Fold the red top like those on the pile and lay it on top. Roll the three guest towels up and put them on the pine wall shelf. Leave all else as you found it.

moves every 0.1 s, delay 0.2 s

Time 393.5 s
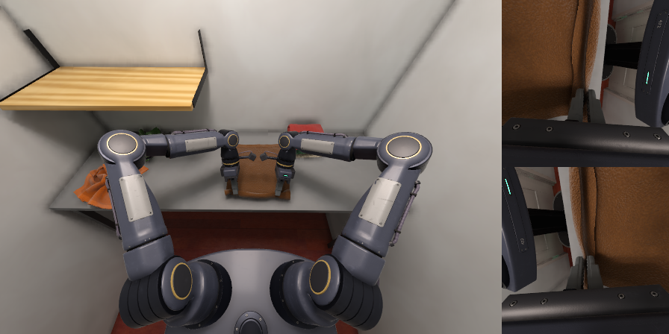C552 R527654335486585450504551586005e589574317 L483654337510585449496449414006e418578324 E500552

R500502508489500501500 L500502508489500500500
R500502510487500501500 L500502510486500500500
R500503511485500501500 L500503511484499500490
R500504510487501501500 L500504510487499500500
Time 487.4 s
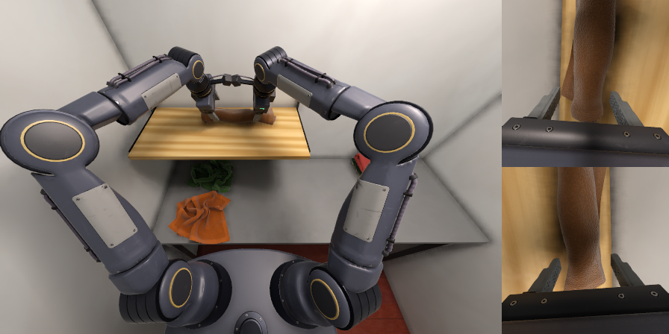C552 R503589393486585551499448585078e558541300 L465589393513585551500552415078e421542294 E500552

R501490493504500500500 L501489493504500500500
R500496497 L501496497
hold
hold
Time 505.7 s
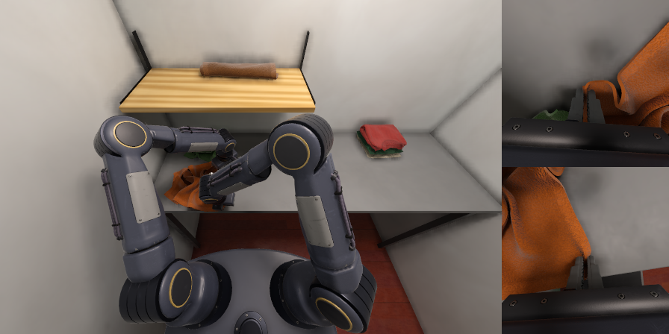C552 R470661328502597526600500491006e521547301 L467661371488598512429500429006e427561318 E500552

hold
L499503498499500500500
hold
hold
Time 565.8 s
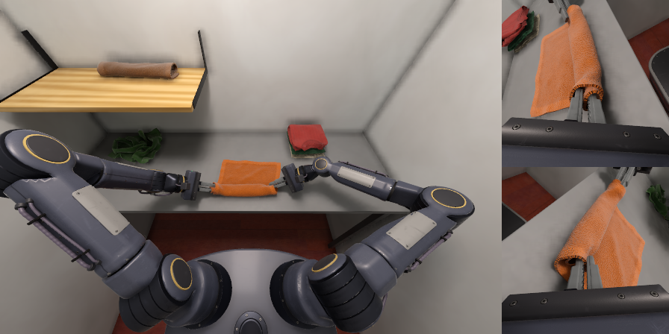C552 R521656347419559500460445573004e621597294 L460654342577559523480558421008e404551292 E500552

hold
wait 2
R501499500 L495499499502501501500
R503499500 L491499499503503501500
R504499499 L488499499504504501500
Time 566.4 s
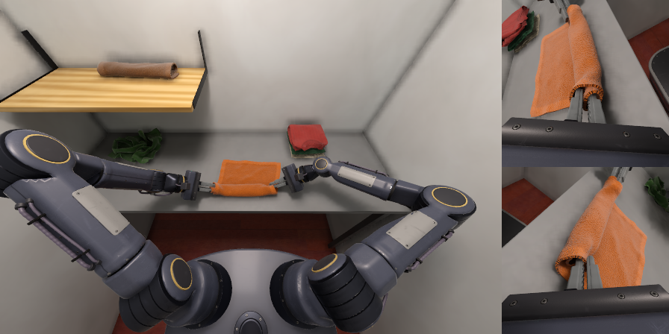C552 R521656346419559500460446574004e621597294 L460654342577559523480558421008e404550292 E500552

R504500499 L487499498504504501500
R504500499 L487498498504504501500
R504499499 L487498498504504501500
R504499499 L487499499504504501500
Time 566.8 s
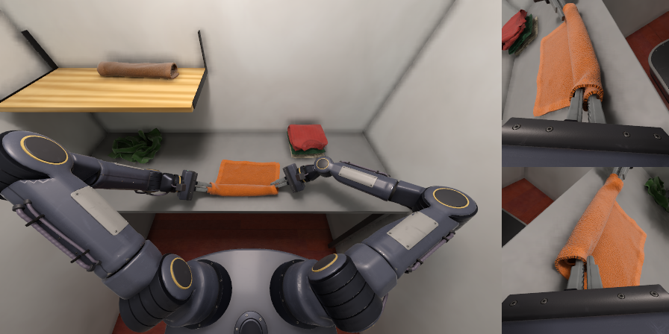C552 R522656346419559500460446574004e622597293 L455654342578559522475562426008e403551291 E500552

R504499499500500500500 L487499499504504501500
L492499498502503501500
hold
hold
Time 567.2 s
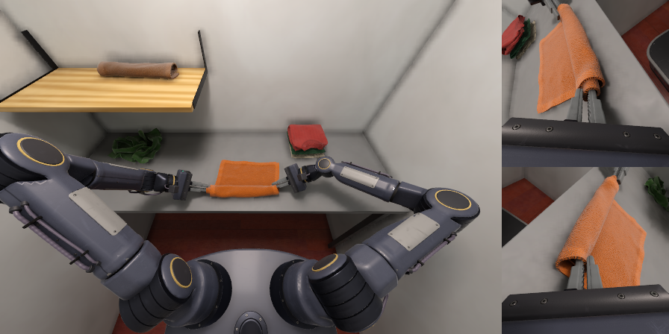C552 R524656346419559500461446574004e623597292 L450653342578559521469565431008e402551290 E500552

L501499500
L500499500500500500495
L496498499503503500500
L491497499506507500500
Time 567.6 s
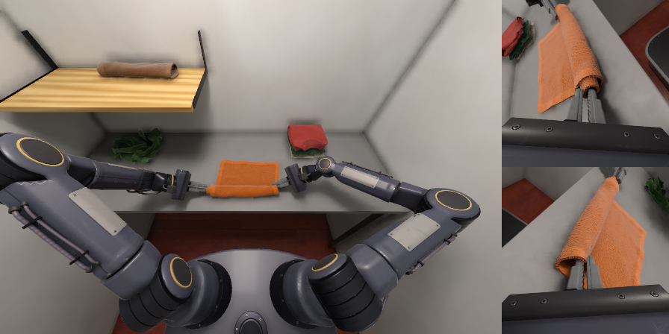C552 R524656346419559500461446574004e622597292 L450653342578559521469565431008e402551290 E500552

L488497499510511501500
L489497498513513502510
L491497498516516503514
L493497499518517503515
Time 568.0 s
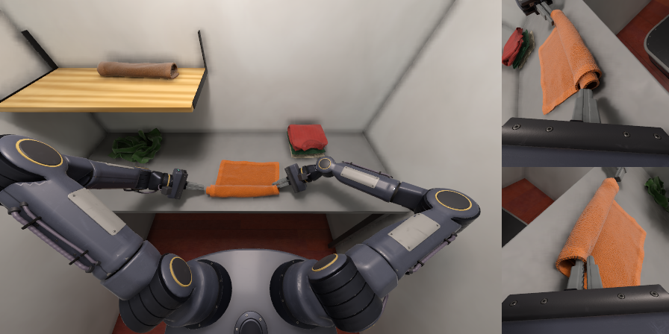C552 R524656346419559500461446574004e623597292 L446652342580558517460572444000e400552290 E500552

L496498500522520503500
L497498500526523504516
L498498499532527505500
L498498500538531505500e487508495
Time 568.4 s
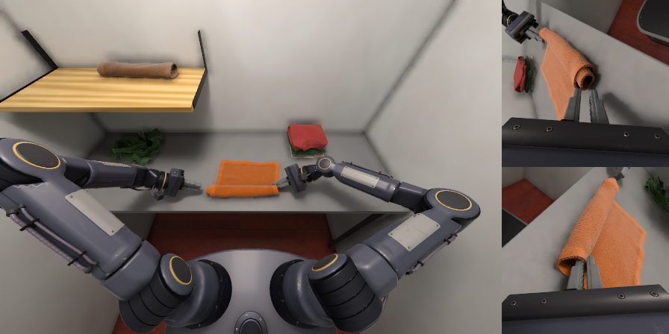C552 R524656346419559500461446574004e623597292 L444651342581557511444582489016e398553290 E500552

L499498500542533505500
L499499500545535505500
L499499500546535504500
L499499500544534503503
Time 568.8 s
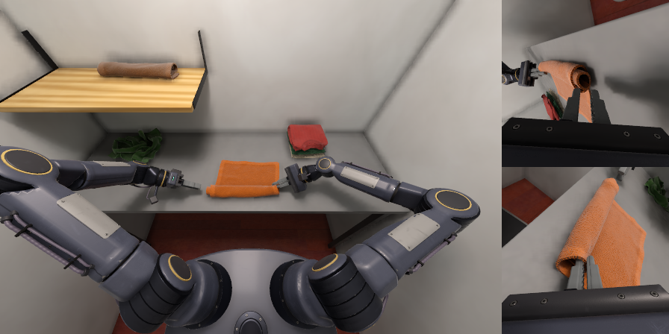C552 R524656346419559500460446574004e623597292 L443651342581558508448567553016e393557288 E500552

L500499499543532503500
L500499499542531503500
L500499499542531503500
L499499500542531503500e486513493
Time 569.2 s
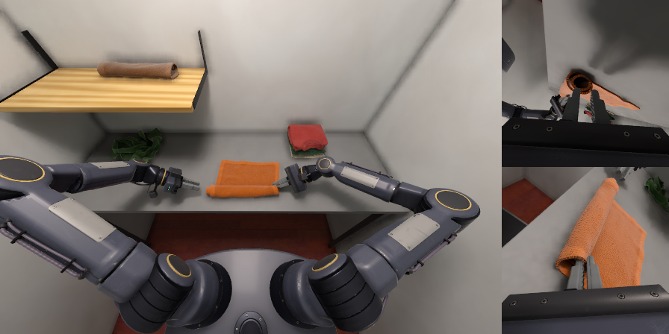C552 R524656346419559500461446574004e623597292 L443651342582558505487510599019e389560286 E500552

L500499500542531502500
L500499499543531502500
L500499499543532502500
L500499499542532502500
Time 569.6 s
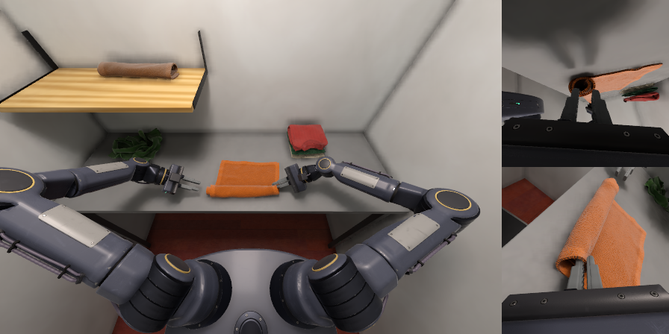C552 R524656346419559500460446574004e623597292 L443651342582558504529453583019e383565282 E500552

L500499500542531502500
L500499499543531502500e486519491
L500499499543532502500
L499499499543532501500
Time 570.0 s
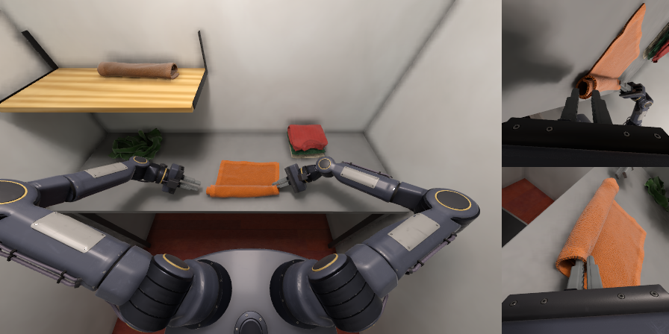C552 R524656346419559500461446574004e623597292 L443651342581558502557421523019e378571279 E500552

L500499500542531501500
L500499499541530501500
L500499499540530501500
L500499499540530501500
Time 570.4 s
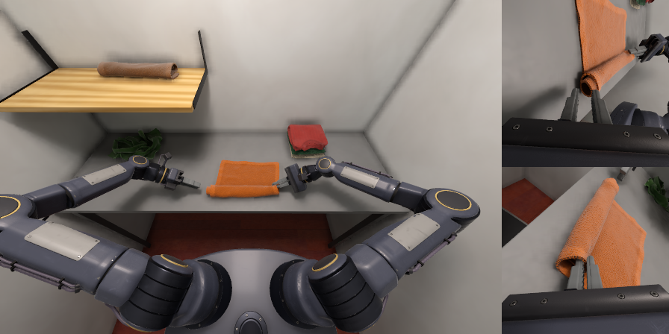C552 R524656346419559500460446574004e623597292 L443651343581559501554426460019e373580276 E500552

L500499499539529501500e490525493
L500499499538528501503
L500500499537528501500
L501500500536528501500
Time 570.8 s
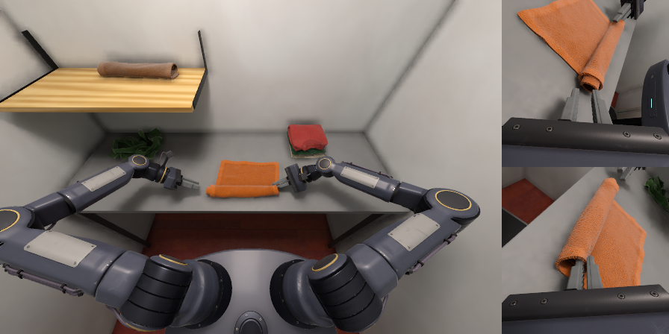C552 R524656346419559500460446574004e623597292 L443650342580560500523470407019e369589273 E500552

L501499500535526501500
L500499499534525500500
L500499499532524500500
L500499499530523500500
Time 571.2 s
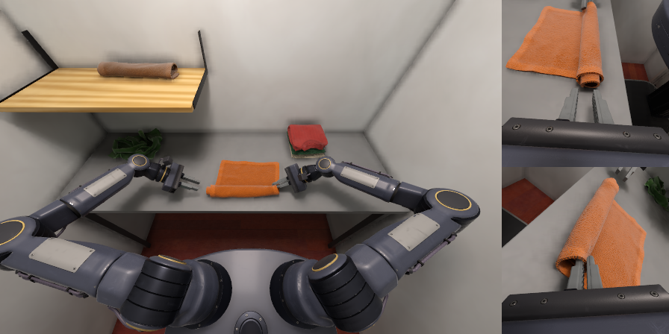C552 R524656346419559500460446574004e623597292 L443651343580560500486518403022e367598271 E500552

L501500500529522500500e498524499
L502500499528521500500
L503501500526519500500
L505502500525518500500
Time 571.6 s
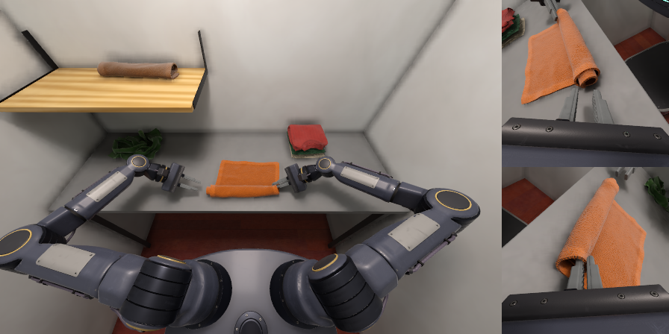C552 R524656346419559500460446574004e623597292 L443651343580560500459554426022e366608271 E500552

L506503500524517499500
L507503499523517499500
L507504499521516499500
L508503500521515500500
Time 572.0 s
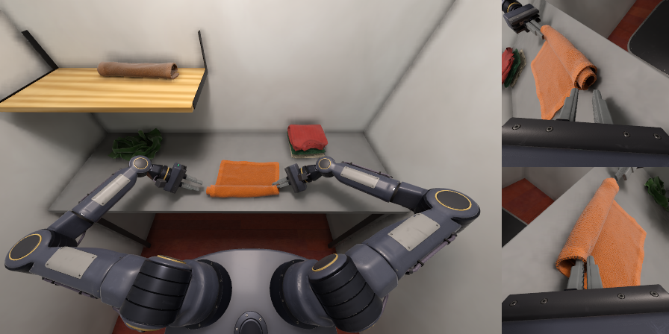C552 R524656346419559500460446574004e623597292 L445652343580559500447572455022e367616271 E500552

L505502500515511500500
hold
hold
L505497498500499499505e501504501
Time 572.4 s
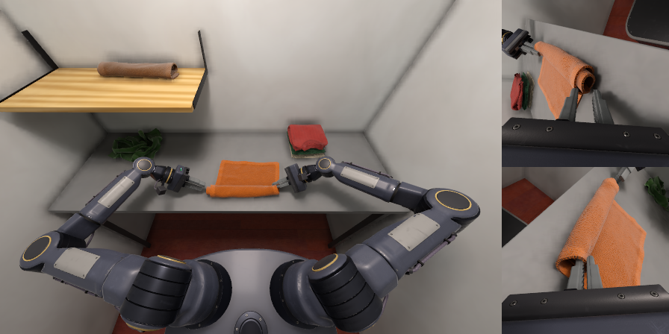C552 R524656346419559500460446574004e623597292 L447653343581559500442579480022e367620272 E500552

L510496497500500499508
L513496496500500499500
L513497497499500499500
L513499498499499498500
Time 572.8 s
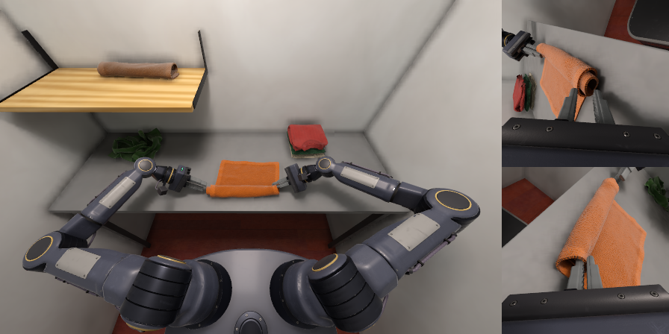C552 R524656346419559500460446574004e623597292 L450652342581558500443580480030e368621272 E500552

L514500499499499498500
L514501499499499499500
L514501499498498499500
L513502499497498499500
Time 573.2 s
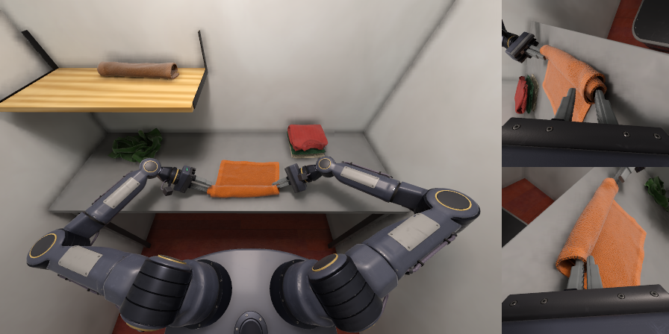C552 R524656346419559500460446574004e623597292 L456652342583556500445580478030e368622274 E500552

L513502500496498500500
L513501501496497500500
L512500501495496500500
L509501501494496500500
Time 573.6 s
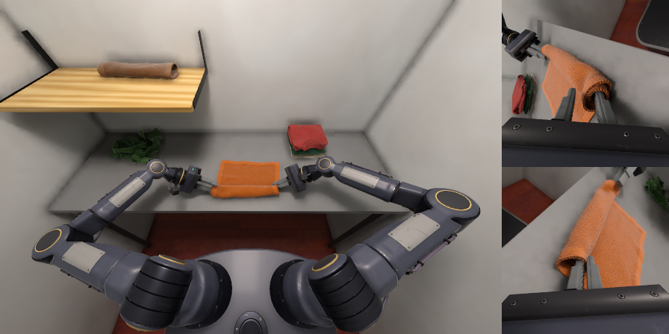C552 R524656346419559500460446574004e623597292 L462653343583556500447579471030e369621277 E500552

L506501501493495500494
L503502500489493500500
L500502499486490501488
L498502499482488501500e499489501
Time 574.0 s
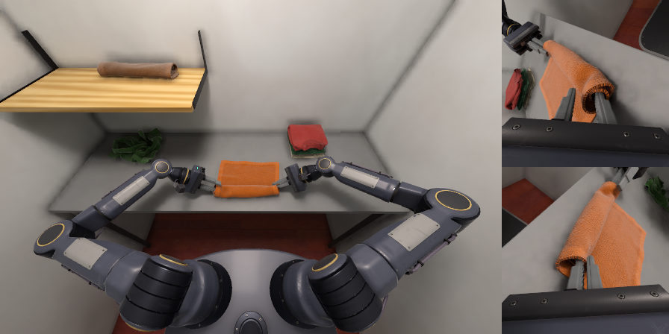C552 R524656346419559500460446574004e623597292 L464654343583556500449576459030e369619280 E500552

L497502499481487501475
L497502499483488501500
L498501499487491501500
L499501499493495500500
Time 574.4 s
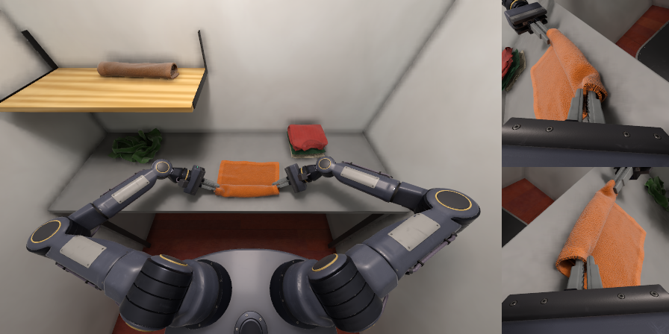C552 R524656346419559500460446574004e623597292 L463655343582557500458560431005e369614280 E500552

L500500499
hold
hold
hold
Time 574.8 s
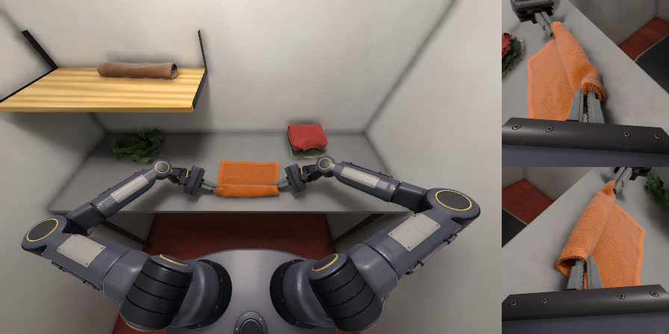C552 R524656346419559500460446574004e623597292 L463655343582557500460557428005e369613280 E500552

R502496499493505503500 L500496499493495498500
R503492498486509507500 L500493499485491495500
R503490498482512508500 L499491499481488494500
R503490498481512507500 L499492499480487494500
R502491498479512506500 L499493498478487494500
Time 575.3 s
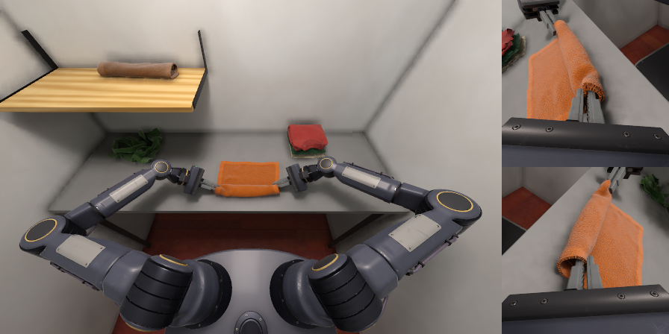C552 R525654346416554500470453583004e624598290 L463654343584554499469548418005e369612279 E500552

R502493499479512505500 L500494499477487495500e500496500
R502495499477513504500 L500495499475487496500e500493501
R501497499476513503500e500495499 L501496499474486497500e501490502
R501497498474513503500 L500497499473486498500
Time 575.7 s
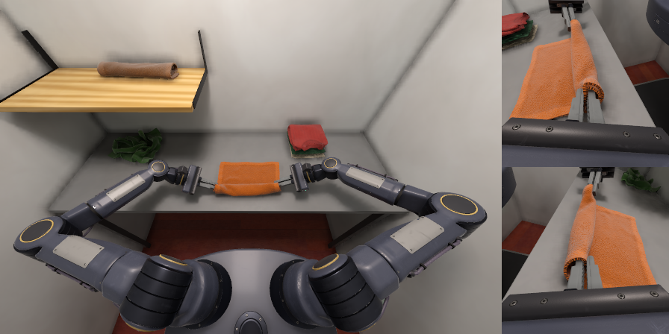C552 R525651346412547500488478597004e624596289 L462651343588547500488522403005e368610278 E500552

R501497499473513502500 L500497499472486498500
R501497499473513502500 L500497499472486498500
R500497499472514502500 L500497499470486498500
R500498498471514502500 L500497499470486498500
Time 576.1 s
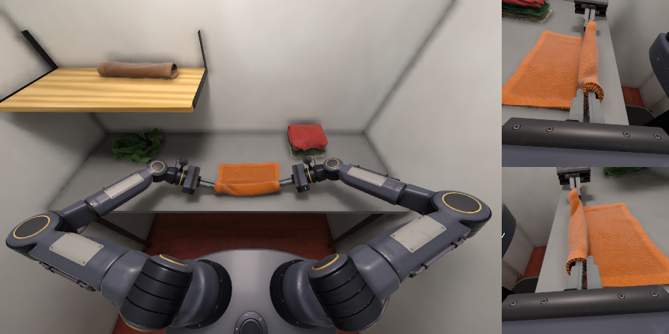C552 R526650346410544500507515599004e623593289 L462650343590544500508483402005e369604279 E500552

R500498498470514502500 L499497499469485498500
R501497499469514502500 L499498499468485498500
R501497499468514502500 L500498499467485498500
R501498499467515502500 L500498500466485499500
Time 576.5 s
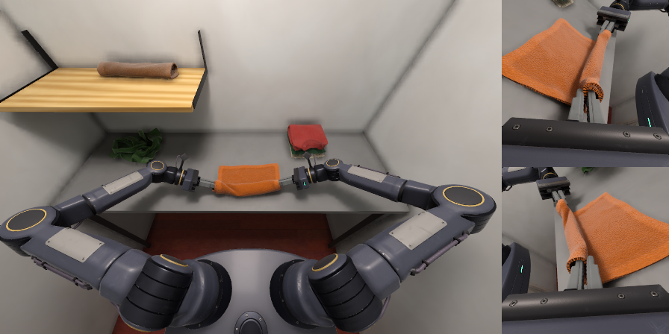C552 R526649345409542500525554581004e621588290 L462649343591541500526444422005e370597280 E500552

R500498499467515501500 L500498500465485499500
R500498499465515501500 L500498500464485499500e506486507
R501498499465515501500 L500498499464485499500
R501499499463516501500 L500498499462484499500
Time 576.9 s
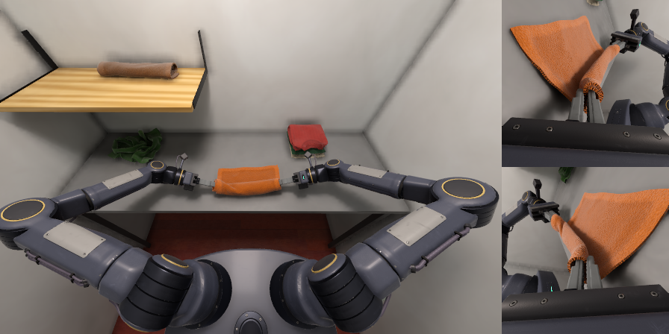C552 R526648345408540500536584541004e618581292 L462649343592540500537414464005e373590283 E500552

R500499498463516501500 L500498499462484499500
R500499499461516501500 L500499499460483499500
R501498499459517501500 L500499499458483499500
R501498499459517501500 L500499499459483500500
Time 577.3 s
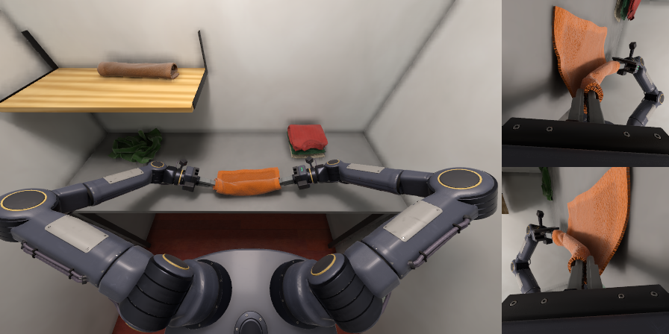C552 R526648345408538500537590477004e613575295 L462648343593538500536412530005e376583286 E500552

R500499499457518501500 L500499500457482500500
R500499499457517500500 L500499500456482500500
R501499499459516500500 L499499500457483500500
R501499499473511500500 L499499499472489500500
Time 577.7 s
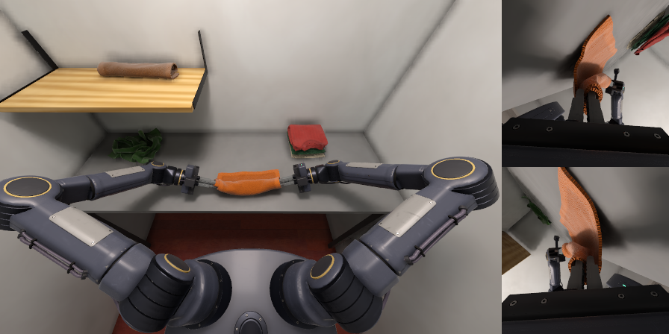C552 R526648345407537500526565429004e608570298 L462648343593537500524440576005e381575290 E500552

R501500499489505500500
L500499499498499500500
hold
hold
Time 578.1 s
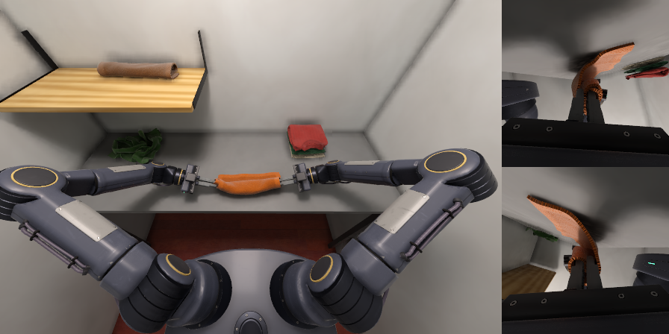C552 R526648345407537500516539409004e606568299 L462648343593537500513468594005e384573291 E500552

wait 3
R501499499
hold
hold
R501499499482507500500 L500499499484494500500e502498502
R501499499464515501500 L500499499467487500500
R500499499455518501500 L500499499459484499500
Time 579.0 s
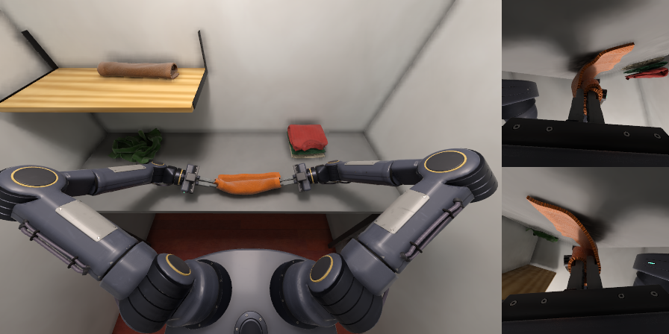C552 R526648345407537500513531406004e605567299 L462648343593537500510475596005e384572291 E500552

R500499498456518501500 L500499499460484499500
R500499498456517500500 L499499500460484500500
R501499498457517500500 L500499500461485500500
R501499499457517500500 L500499500461485500500
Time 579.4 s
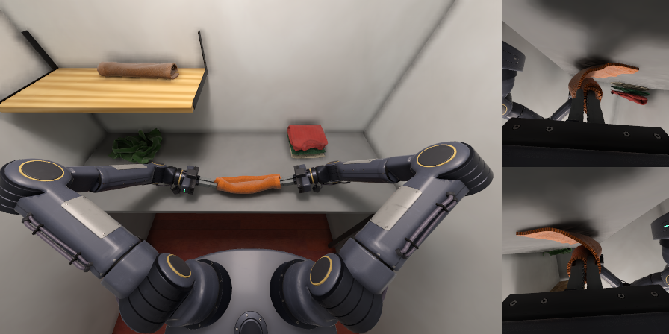C552 R526648345407536500488470405004e600564302 L462648343593536500488531594005e389568294 E500552

R500499499458516501500e492496504 L500499500462485500500
R500499499460515501500 L500499500463485500500
R500499499461515500500 L500500500464486500500
R500499499462515500500 L500499500465487500500e508497506
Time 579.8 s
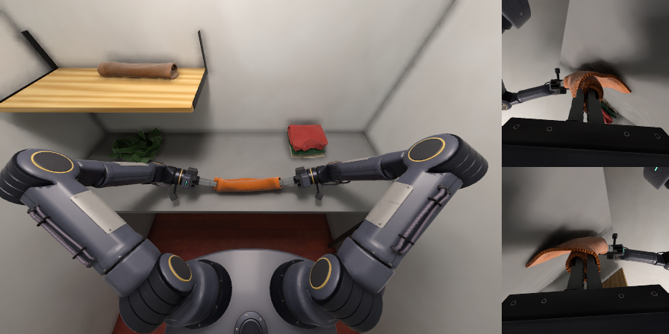C552 R526648345407536500471423443004e596562303 L462648344593536500471574560005e393565297 E500552

R500499499462515500500 L500499500466487500500
R500500499462514500500 L500499500466487500500
R500500499464514500500 L500500499466487500500
R500500499464517500500 L500500500466484501500
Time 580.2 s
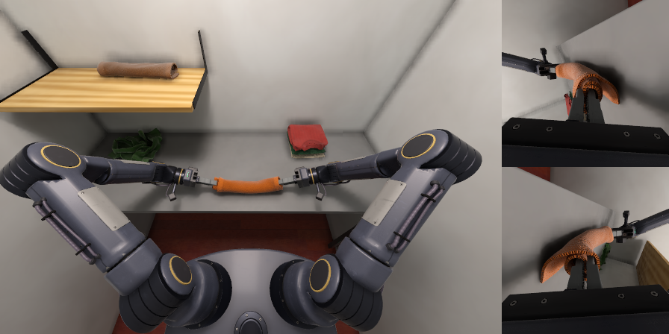C552 R527648345407536500464407490004e592560305 L462648344593536500465592519005e397563299 E500552

R500501499464521499500 L500501500467481501500
R500503499467523498500 L500502500470478502500
R500504500471523498500 L500504500473478502500
R500504500477520498500 L500505500479481503500
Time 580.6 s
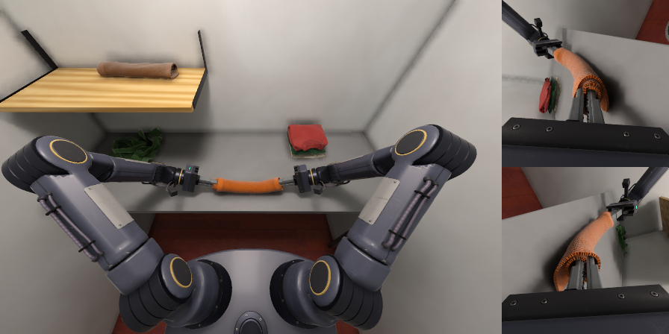C552 R526649345408538508470419551004e588556305 L462648344592538507467586461005e400559299 E500552

R500505499481518498500 L501506499483483503500
R500506498484515497500 L500506499487484504500
R501506499486514496500 L500506499488485504500
R500507499488513495500 L500507499489486505500
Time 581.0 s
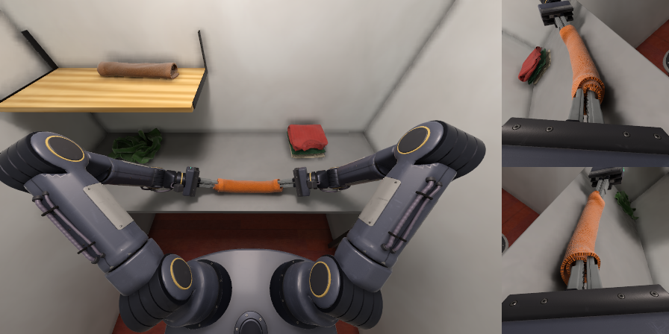C552 R526650345412544518483436575004e586553303 L462651345588544518476573436005e403555297 E500552

R500508498490512495500 L500508498491488505500
R500509498491511494500 L500508498492489507500
R500508498493509493500 L499508498494490507500
R500506498496506495500 L500505498497494505500
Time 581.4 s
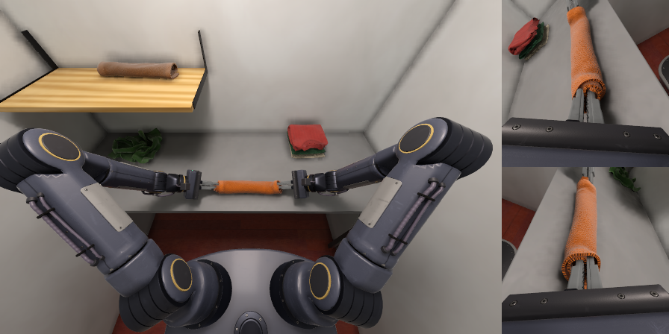C552 R526654345420554526495452587004e583550301 L462654344579555527486560421005e405552295 E500552

L499502498499497502500
L500500499
hold
hold
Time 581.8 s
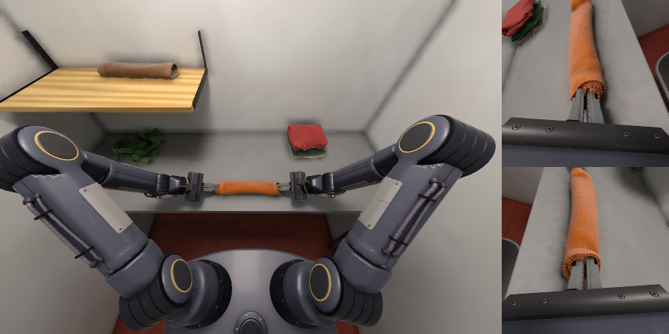C552 R526656344424559528498455589004e582549300 L462656344575559530488557419005e406550295 E500552

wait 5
L500499500500500500510
L500499500500500500509
hold
L500499499
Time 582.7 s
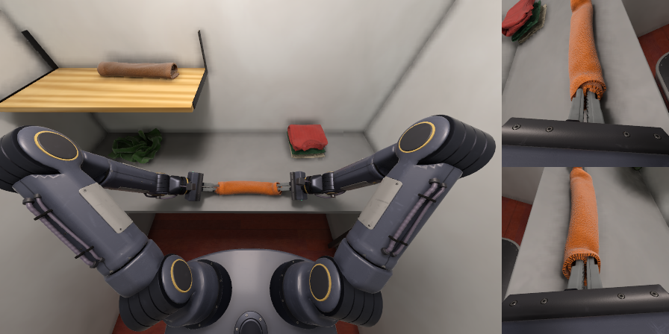C552 R526656344424558528498455589004e582549300 L462656344575559530488557419005e406550295 E500552

hold
L498498499500501500500
L496498499501501500500
L492497499502502501500
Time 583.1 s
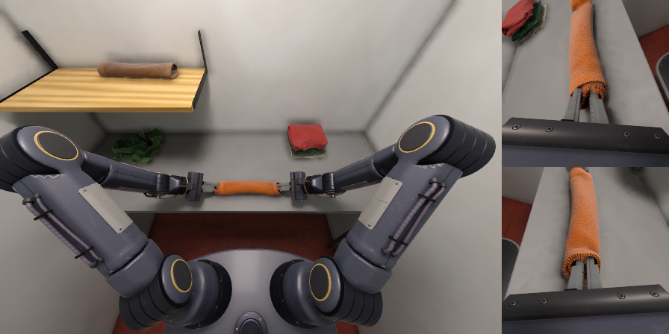C552 R526656344424559528498455589004e582549300 L462655344575559530487557419014e406550295 E500552

L489497498503503501500
L485496498503505501500
L482496497504505502500
L480495497505506502500
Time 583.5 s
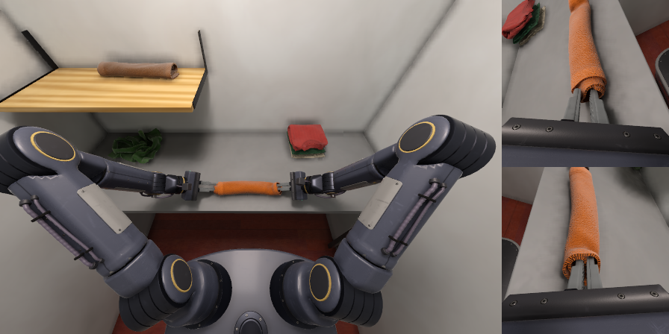C552 R526656344424559528498455589004e582549300 L458654344576559529483560422014e406550293 E500552

L481495497504506502500
L487497498503504501500
L495498499
hold
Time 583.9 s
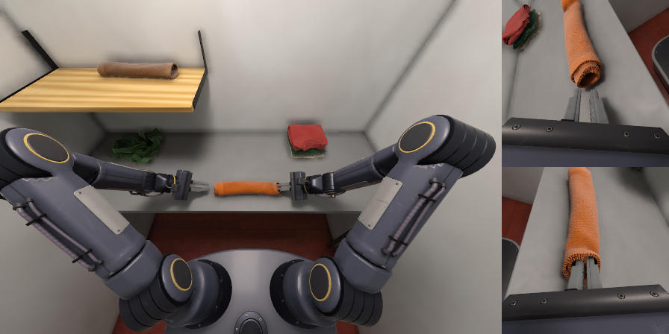C552 R526656344424559528498455589004e582549300 L450653343576559526476564427014e405549291 E500552

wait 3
L501500500
hold
L501499500
hold
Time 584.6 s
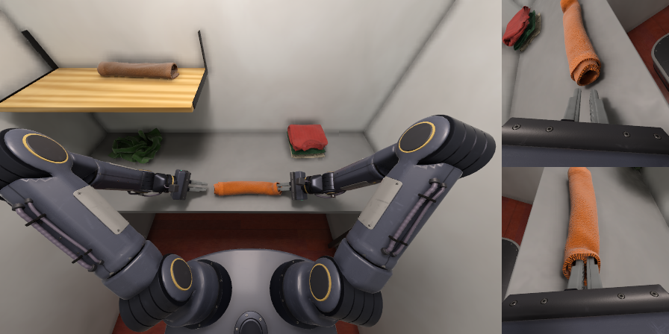C552 R526656344424559528498455589004e582549300 L450653343576559526476564427014e405549291 E500552

hold
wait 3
L500496499513512504503e494502497
L500493498527524507505
L500492498534530509500
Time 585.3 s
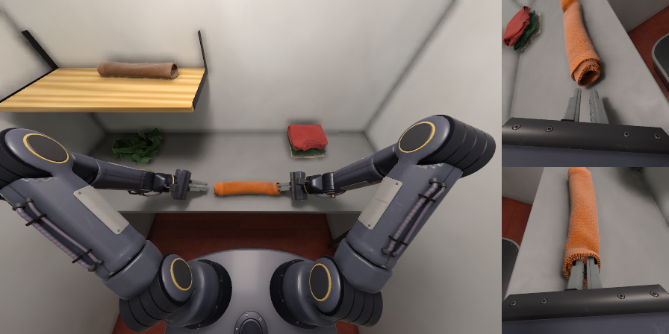C552 R526656344424559528498455589004e582549300 L450652343577559526471567432014e404549291 E500552

L501492498535529508508
L501492499536530508500
L500493499536529508500
L500493499538530509500
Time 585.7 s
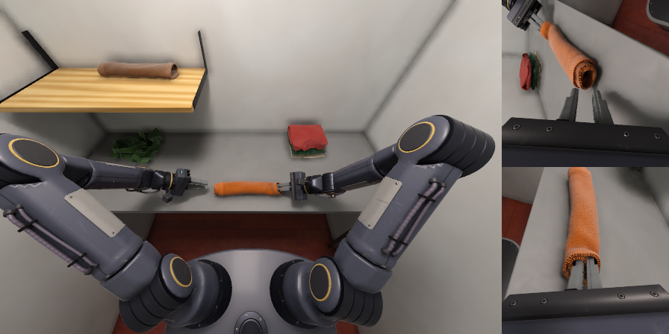C552 R526656344424559528498455589004e582549301 L450649343580556520443582497022e401550288 E500552

L500493498538530508507
L500493498538530508500
L501494499539531508504
L501494499542532508500
